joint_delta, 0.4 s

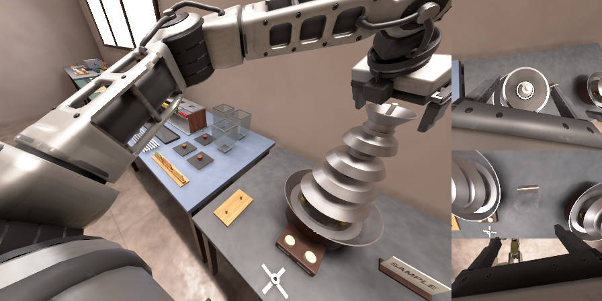R joints 128 66 -111 109 -71 98 -138, 387 -309 362, 0 0 -100, 0 -100 0, 110. L joints 111 9 -88 78 -92 66 36, 543 -90 446, 50 -39 -77, -61 -79 0, 105. Torso joints 408. Base. Head 31 38. Camera 114 45 575, 67 41 -61, 52 -85 0

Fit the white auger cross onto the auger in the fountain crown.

L524492523471527529473500 B500500500
